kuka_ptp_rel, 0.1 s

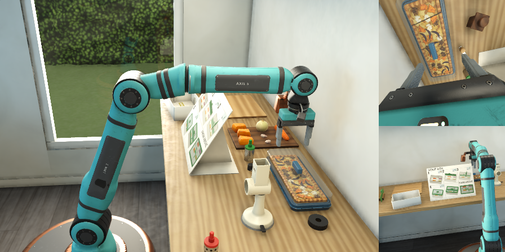R joints -29 15 75 0 90 -96, 717 357 172, 0 0 -100, -83 -56 0, 90. Base. Camera 941 -797 761, -44 79 -43, 87 49 1

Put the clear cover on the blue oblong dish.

END
